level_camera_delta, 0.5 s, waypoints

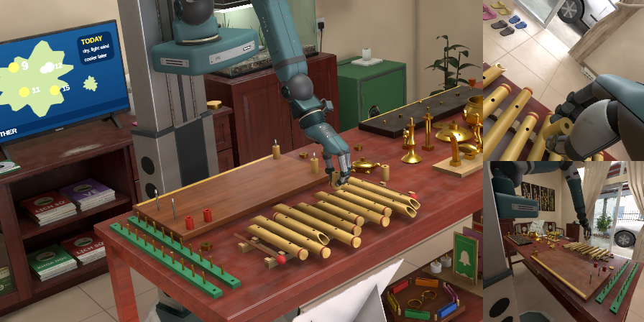R 167 642 1501, 1 100 0, 52 -1 -85, 14, tips 15 30 124, 25 58 126, 6 60 125. Base. Camera 1551, -4 36 93, 100 10 0

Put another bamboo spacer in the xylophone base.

R373500488501524501486t503514496i498493498m500494497 B500500500
